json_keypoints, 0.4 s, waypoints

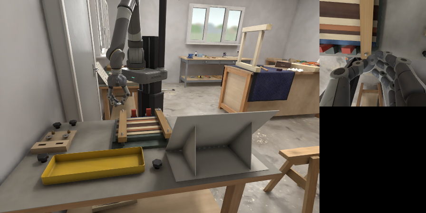R 367 194 987, 1 0 -100, 81 -59 1, 22, tips 0 -25 176, 30 14 179, 0 20 178, -30 9 177. Base. Camera 908 1037 1353, -69 -62 -37, -68 73 3
{"arm": {"points": [366.3, 194.5, 1106.8, 350.6, 206.5, 986.6, 384.2, 182.0, 986.9], "thumb": [0.0, -24.9, 175.6], "index": [30.3, 14.0, 178.6], "middle": [0.0, 19.9, 178.1], "ring": [-30.3, 8.7, 177.3]}, "base": [0.0, 0.0, 0.000]}

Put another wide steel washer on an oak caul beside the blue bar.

{"arm": {"points": [348.3, 202.6, 1111.4, 337.3, 210.3, 991.4, 359.1, 194.4, 991.4], "thumb": [0.0, -22.9, 174.6], "index": [30.3, 10.6, 177.5], "middle": [0.0, 17.5, 177.1], "ring": [-30.3, 8.4, 177.2]}}
